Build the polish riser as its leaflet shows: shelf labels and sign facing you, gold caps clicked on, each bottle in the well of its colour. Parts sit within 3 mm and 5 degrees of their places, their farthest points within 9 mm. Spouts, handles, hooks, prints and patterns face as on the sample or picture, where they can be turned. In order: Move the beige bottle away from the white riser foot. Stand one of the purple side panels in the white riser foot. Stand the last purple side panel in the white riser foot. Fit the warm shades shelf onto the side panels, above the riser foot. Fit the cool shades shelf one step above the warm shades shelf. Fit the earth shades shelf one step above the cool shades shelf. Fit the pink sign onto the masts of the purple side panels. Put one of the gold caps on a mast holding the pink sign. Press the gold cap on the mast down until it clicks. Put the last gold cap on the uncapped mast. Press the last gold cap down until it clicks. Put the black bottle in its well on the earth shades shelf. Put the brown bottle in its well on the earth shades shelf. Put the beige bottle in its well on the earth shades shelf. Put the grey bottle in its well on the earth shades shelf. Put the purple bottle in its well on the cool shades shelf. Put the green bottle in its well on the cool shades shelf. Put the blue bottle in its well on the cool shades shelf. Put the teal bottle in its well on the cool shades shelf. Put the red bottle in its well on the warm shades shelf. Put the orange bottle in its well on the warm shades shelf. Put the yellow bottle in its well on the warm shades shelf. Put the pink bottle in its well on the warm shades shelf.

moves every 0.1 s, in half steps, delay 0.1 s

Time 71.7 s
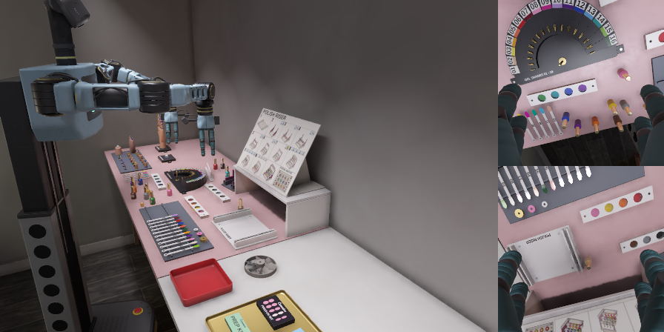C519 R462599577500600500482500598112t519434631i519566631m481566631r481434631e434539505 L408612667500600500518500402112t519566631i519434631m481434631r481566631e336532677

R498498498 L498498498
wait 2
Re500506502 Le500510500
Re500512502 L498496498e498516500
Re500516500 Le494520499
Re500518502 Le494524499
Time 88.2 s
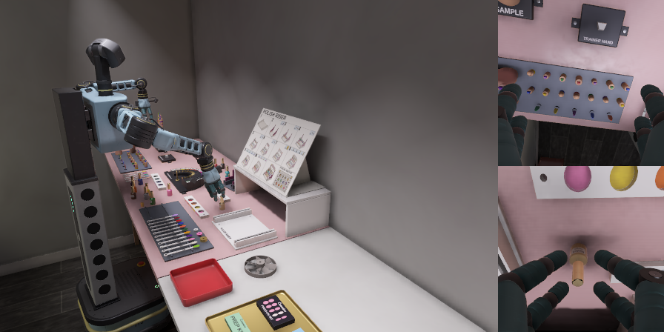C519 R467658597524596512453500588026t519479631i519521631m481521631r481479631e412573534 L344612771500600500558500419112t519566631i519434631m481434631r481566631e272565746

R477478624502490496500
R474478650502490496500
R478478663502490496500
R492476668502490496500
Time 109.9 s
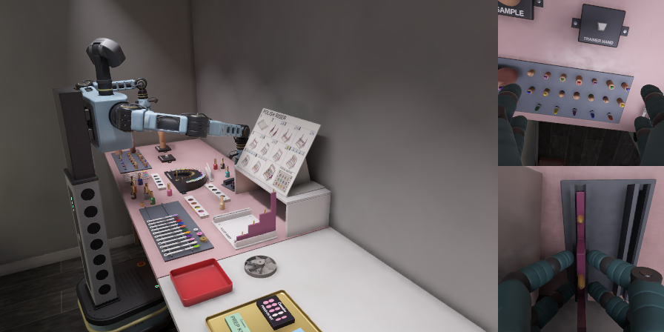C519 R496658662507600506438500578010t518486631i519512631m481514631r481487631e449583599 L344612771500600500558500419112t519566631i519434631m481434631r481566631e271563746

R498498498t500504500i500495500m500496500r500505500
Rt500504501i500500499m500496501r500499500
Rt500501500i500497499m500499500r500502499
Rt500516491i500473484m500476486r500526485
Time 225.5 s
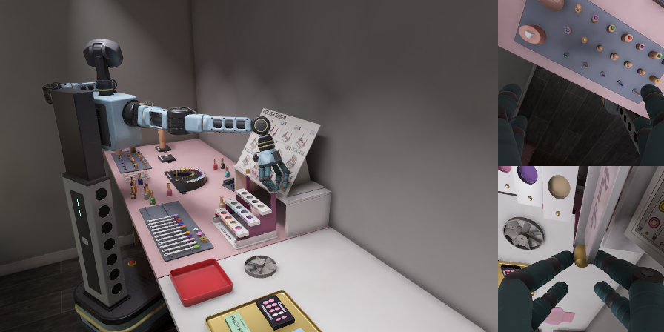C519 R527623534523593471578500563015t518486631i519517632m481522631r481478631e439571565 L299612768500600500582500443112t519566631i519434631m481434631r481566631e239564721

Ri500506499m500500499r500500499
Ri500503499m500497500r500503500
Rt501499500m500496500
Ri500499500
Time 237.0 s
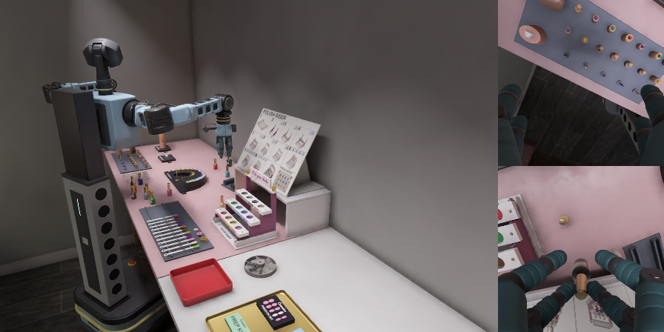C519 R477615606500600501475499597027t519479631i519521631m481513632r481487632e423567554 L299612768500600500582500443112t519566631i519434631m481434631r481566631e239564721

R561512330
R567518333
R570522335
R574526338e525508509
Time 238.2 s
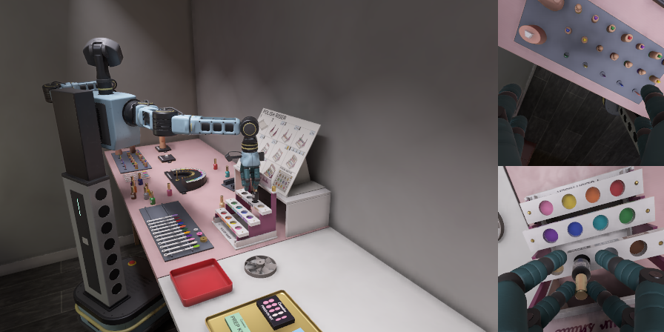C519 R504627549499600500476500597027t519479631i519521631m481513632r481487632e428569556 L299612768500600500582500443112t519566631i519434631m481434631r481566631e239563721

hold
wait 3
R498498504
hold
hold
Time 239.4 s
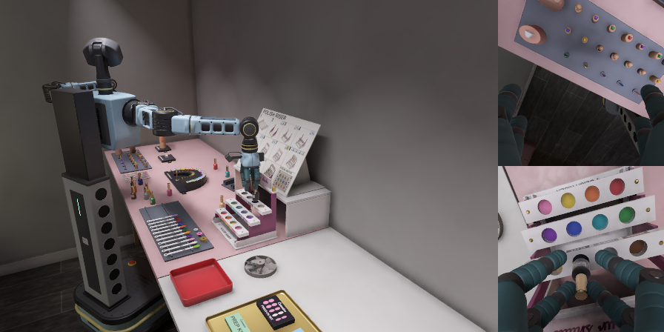C519 R504628550500600500477500597027t519479631i519521631m481513632r481487632e428570556 L299612768500600500582500443112t519566631i519434631m481434631r481566631e239563721

R496516498
R498518500
R498520500
hold
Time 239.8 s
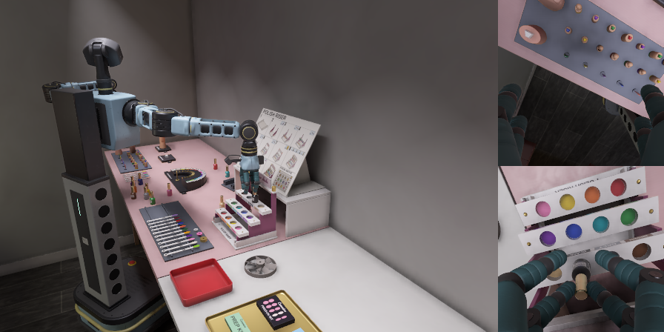C519 R503631549500600500477499597027t519479631i519521631m481513632r481487632e427570556 L299612768500600500582500443112t519566631i519434631m481434631r481566631e239563721

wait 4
Rm500499499r500501499
Rm500501500r500499500
Rt500498500i500502500m500502500r500498500
Rt500496500i500504500m500504500r500496500
Rt500499500i500501500m500503500r500497500
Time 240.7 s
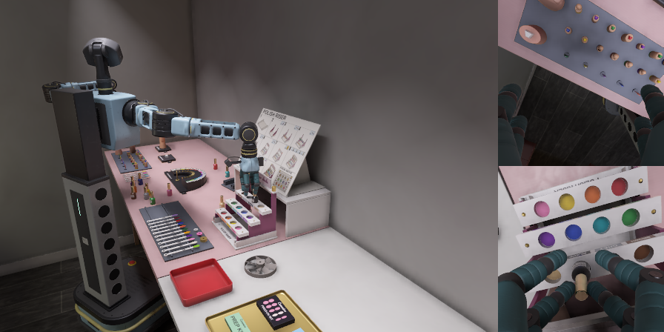C519 R503632549500600500477499597027t519478631i519522631m481514632r481486632e427570556 L299612768500600500582500443112t519566631i519434631m481434631r481566631e239563721

Rt500501500i500499500m500506500r500494500
Rm500506499r500494499
hold
R498488500m500502499
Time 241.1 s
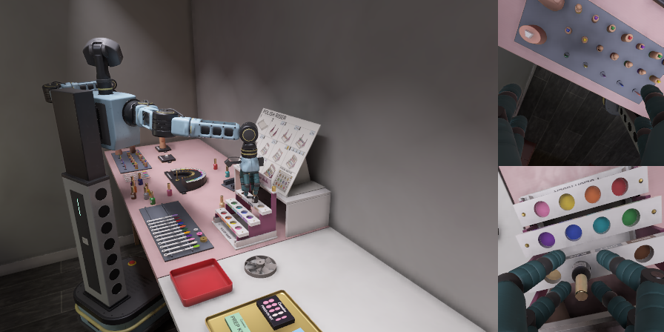C519 R503632549500600500477499597029t519478631i519523631m481520632r481481632e427570556 L299612768500600500582500443112t519566631i519434631m481434631r481566631e239563721

R498468502500498498500
R492452513500494496500e483492492
R480446536501486494500e470494482
R461454572501480494500 Le500504500
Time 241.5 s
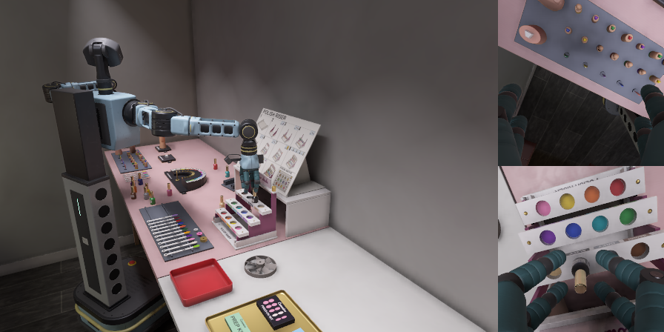C519 R503629550501600501476500597028t519478631i519522631m481522631r481478631e427569556 L299612768500600500582500443112t519566631i519434631m481434631r481566631e239563721

R444464610503478494500e441494473
R429480638503478494500 Le500504500
R423486656505480495500
R422492662504480497500
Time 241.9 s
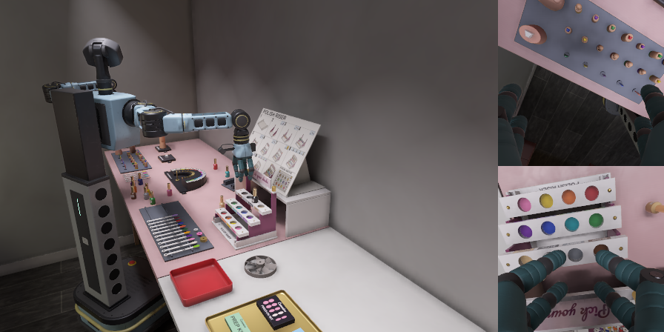C519 R496622565504600501465501594028t519478631i519522631m481522631r481478631e418569552 L299612768500600500582500443112t519566631i519434631m481434631r481566631e239563721

R426494664504478497500
R430498667506476497500
R435502667507474495500e521502507
R443516654507474495500e535508512
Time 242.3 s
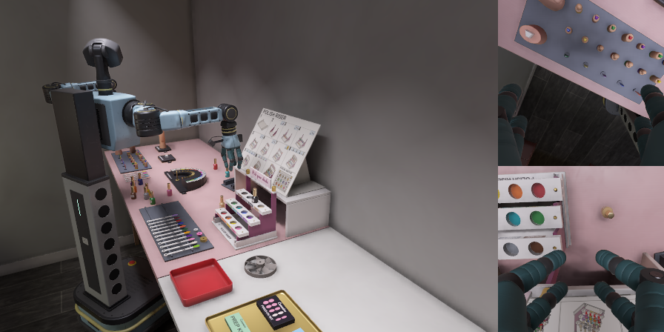C519 R484621591508600502455501589028t519478631i519522631m481522631r481478631e415568551 L299612768500600500582500443112t519566631i519434631m481434631r481566631e239564721

R452536631506478497500
R464552594506484499500
R477554558504490498500
R488544529
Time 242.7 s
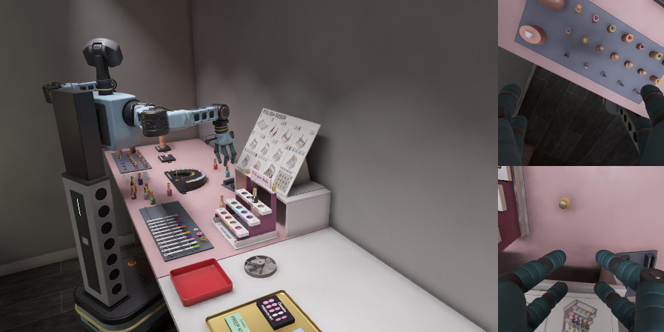C519 R477625613510599506444501583028t519478631i519522631m481522631r481478631e420569553 L299612768500600500582500443112t519566631i519434631m481434631r481566631e239564721

R493528511
hold
R498504500
hold
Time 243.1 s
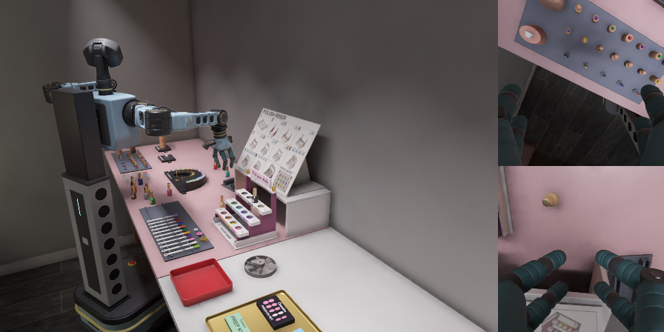C519 R475631617510599507442500582028t519478631i519522631m481522631r481478631e422569554 L299612768500600500582500443112t519566631i519434631m481434631r481566631e239564721

hold
B499499500
B497495498
B493490496
B489484494
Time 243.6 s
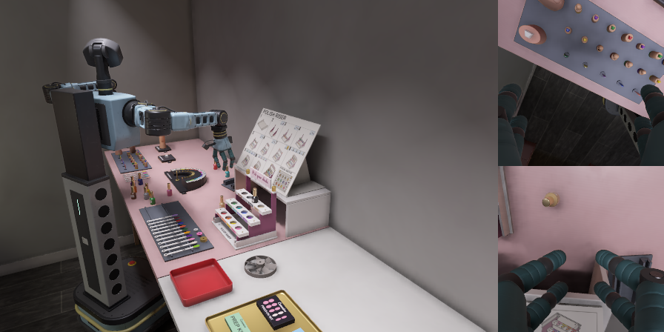C519 R475631616510599507442500582028t519478631i519522631m481522631r481478631e422569552 L299613768500600500582500443112t519566631i519434631m481434631r481566631e240564720

B486478493
B482473491
B479468489
B475463487
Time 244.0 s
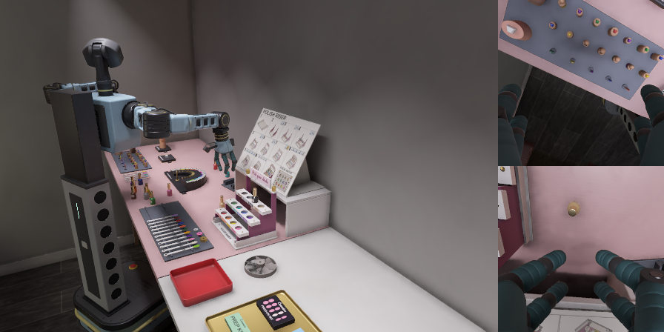C519 R479631603511599507444500583028t519478631i519522631m481522631r481478631e424569541 L306612758500600500581500441112t519566631i519434631m481434631r481566631e245563712

B473459486
B470455485
B467452483
B465449482
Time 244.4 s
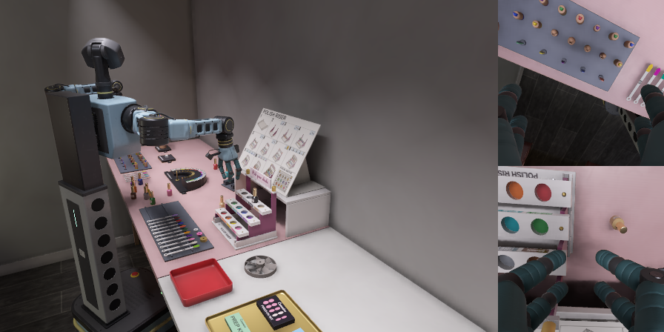C519 R485631578511599506447500585028t519478631i519522631m481522631r481478631e428569518 L318613740500600500578500438112t519566631i519434631m481434631r481566631e256563697

B463446481
B461443480
B460441479
B459440479
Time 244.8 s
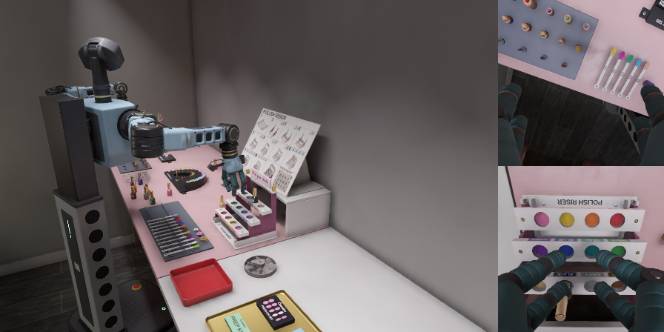C519 R491631544511599506452500588028t519478631i519522631m481522631r481478631e430569487 L334613715500600500575500433112t519566631i519434631m481434631r481566631e269564675

B458439479
B458438479
B458438478
B459439478
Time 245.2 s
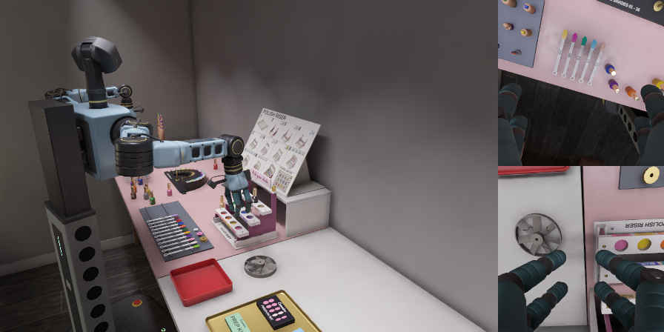C519 R496631504511599505458500591028t519478631i519522631m481522631r481478631e432569451 L349612685500600500570500429112t519566631i519434631m481434631r481566631e282564649

B459441479
B461442480
B462444481
B464447481
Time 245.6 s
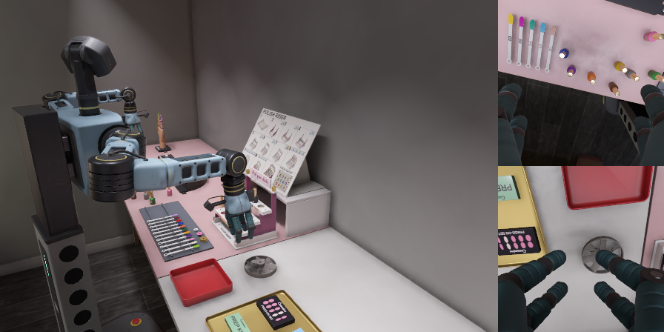C519 R498631465512599504464500593028t519478631i519522631m481522631r481478631e431569417 L363612654500600500566500424112t519566631i519434631m481434631r481566631e294564623

B465450482
B468453484
B471456485
B474461486
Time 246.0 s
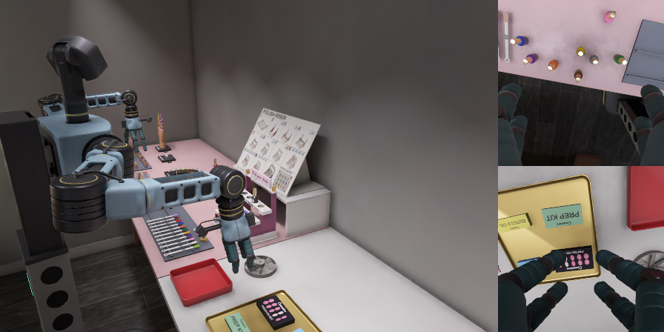C519 R498631431512599504469500595028t519478631i519522631m481522631r481478631e428569387 L373612628500600500561500421112t519566631i519434631m481434631r481566631e303564601

B477465488
B480470490
B483475492
B487481493
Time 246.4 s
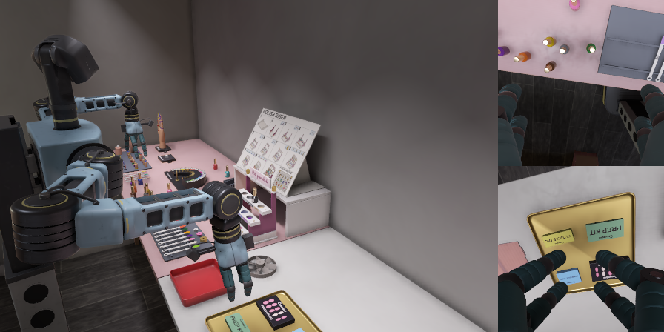C519 R497631408512599504472500596028t519478631i519522631m481522631r481478631e425569367 L380612609500600500559500419112t519566631i519434631m481434631r481566631e308564585

B491486495
B494491497
hold
hold
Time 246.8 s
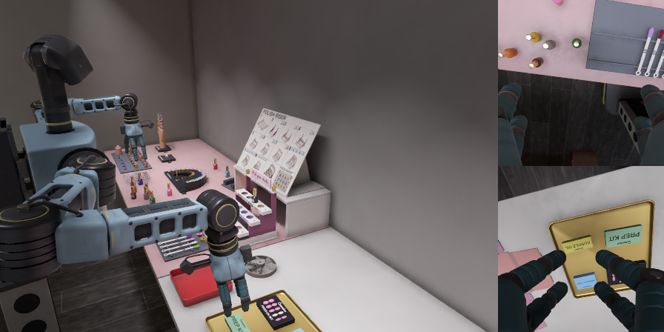C519 R496631399512599503474500596028t519478631i519522631m481522631r481478631e424569358 L382612601500600500557500418112t519566631i519434631m481434631r481566631e310564578

hold
hold
hold
hold
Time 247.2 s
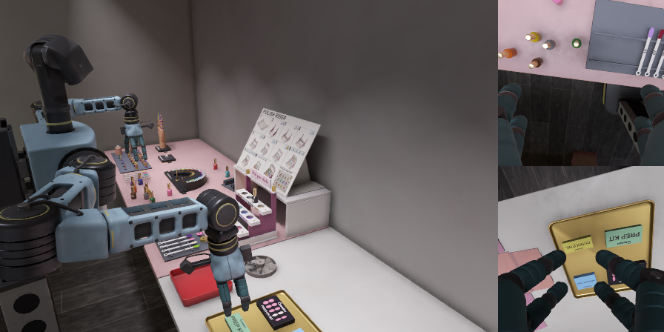C519 R496631399512599503474500596028t519478631i519522631m481522631r481478631e424569358 L382613602500600500557500418112t519566631i519434631m481434631r481566631e310564578

L496502502500488500500t500493500i500507500m500507500r500493500
L491508509498474502500t500488500i500512500m500512500r500488500
L484520518496450503500t500488500i500512500m500512500r500488500
L477532525495428505500t500489500i500511500m500511500r500489500
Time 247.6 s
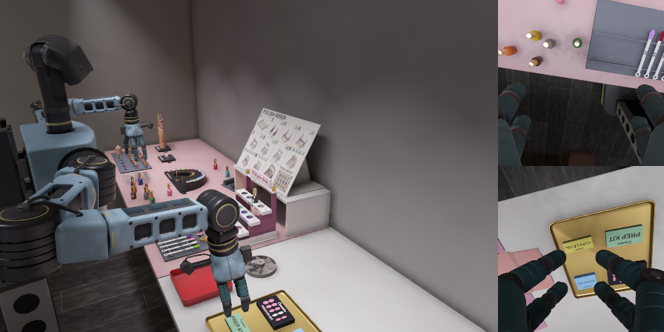C519 R496631399512599503474500596028t519478631i519522631m481522631r481478631e424569358 L382613602500600500562500421103t519559631i519440631m481440631r481560631e310563578

L472542531493410505500t500489500i500511500m500511500r500489500
L470548535493398505500t500489500i500511500m500511500r500489500
L467550536492394503500t500489500i500511500m500511500r500489500
L465552538492392503500t500489500i500511500m500511500r500489500
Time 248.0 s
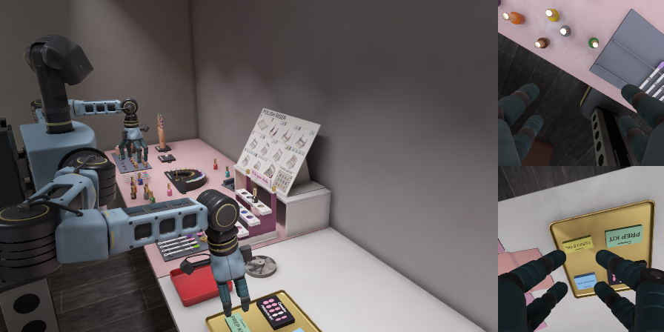C519 R496631399512599503474500596028t519478631i519522631m481522631r481478631e424569358 L378619606498600495590500456076t519545631i519453631m481453631r481547631e310563577

L465554538492392501500t500489500i500511500m500511500r500489500
L465554536490392499500t500488500i500511500m500511500r500489500
L465556536492392499500t500488500i500512500m500512500r500488500
L464556534492392497500t500489500i500512500m500512500r500488500
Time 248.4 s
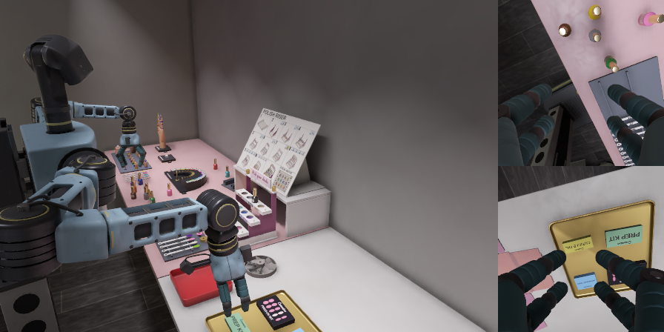C519 R496631399512599503474500596028t519478631i519522631m481522631r481478631e424569358 L373628613502599489599500515050t519532631i519465631m481465631r481535632e309561576

L464556534493392495500t500494500i500507500m500507500r500493500
L464556534493390493500t500497500i500506500m500506500r500494500
L464556532495392493500t500496498i500506498m500506498r500494498
L464558530495392491500t500490496i500515495m500515495r500485495
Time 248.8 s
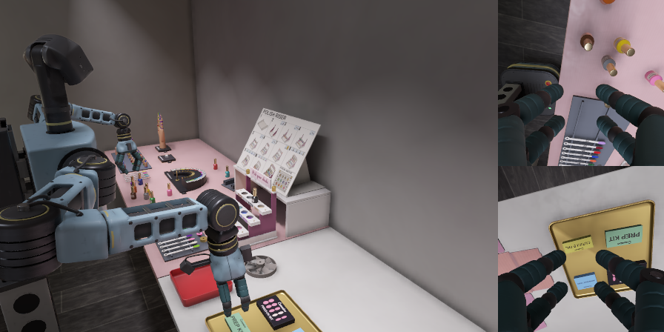C519 R496631399512599503474500596028t519478631i519522631m481522631r481478631e424569358 L367637618511599488572500569030t519522631i519476632m481476632r481524632e308559575

L466556528497396492500t499500500i500502500m500502500r500498500
L469556522497400492500t500503501e491494491
L474550519499408492500t500505502
L478546512501416492500
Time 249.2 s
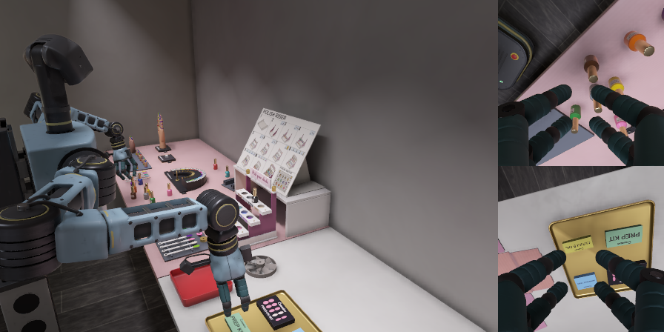C519 R496631399512599503474500596028t519478631i519522631m481522631r481478631e424569358 L362647623521598495521500598020t518519630i519482630m481482630r481518630e307557574

L483536506501434494500
L490526501500452496500
L494514499
hold
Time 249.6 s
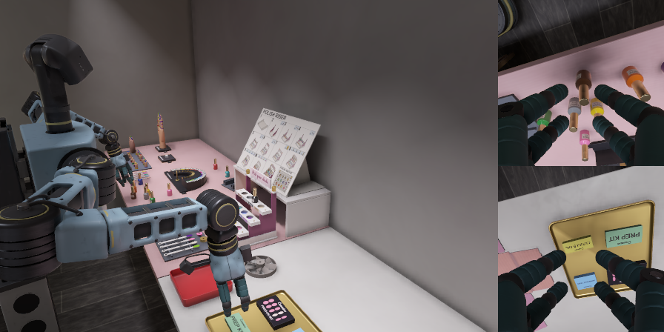C519 R496631399512599503474500596028t519478631i519522631m481522631r481478631e424568358 L359653625525597505481500598025t518521631i519480631m481480631r481520631e307557573

L498502498502496500500
hold
hold
hold
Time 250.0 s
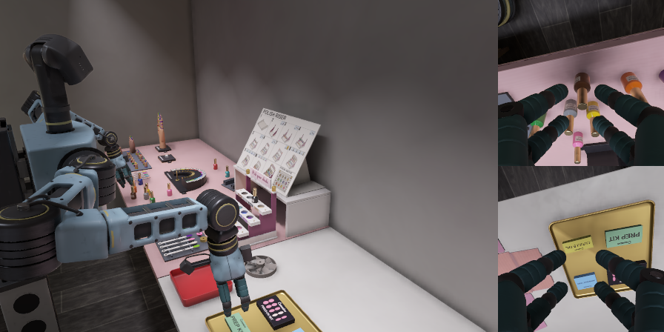C519 R496631399512599503474500596028t519478631i519522631m481522631r481478631e424568358 L359654625525597507475500597025t518521631i519480631m481480631r481520631e307556573

hold
L500500498498484500500
L503502494498464500500
L505504491500438500500
L508508487500422500500
